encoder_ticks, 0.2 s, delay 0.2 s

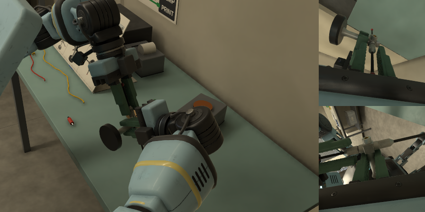R joints 142 31 -97 75 -15 80 14, 511 -49 259, -42 77 -48, 23 -42 -88, 12. L joints 144 17 -73 85 -76 87 21, 521 -23 294, 23 -41 -88, 81 59 -6, 21. Torso joints 330. Base. Camera 326 -667 779, 31 75 -58, 94 -33 8
3667,2403,941,2904,1878,2963,2209,12,3690,2245,1217,3016,1182,3033,2287,21,330,0,0,2048

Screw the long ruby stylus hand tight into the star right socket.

3667,2403,941,2904,1879,2964,2210,0,3719,2249,1178,3012,1214,3009,2912,21,330,0,0,2048
